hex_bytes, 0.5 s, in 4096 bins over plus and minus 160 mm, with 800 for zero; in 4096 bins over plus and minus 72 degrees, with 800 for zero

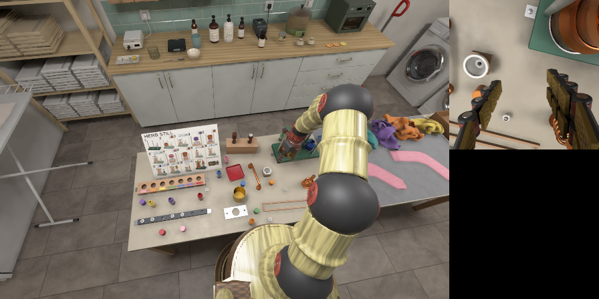R 351 953 543, 1 100 0, 90 0 43, 63. Base. Camera 1895, 0 85 53, 100 0 0

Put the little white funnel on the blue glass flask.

8663E5A547FF7FA7EB85F800800800
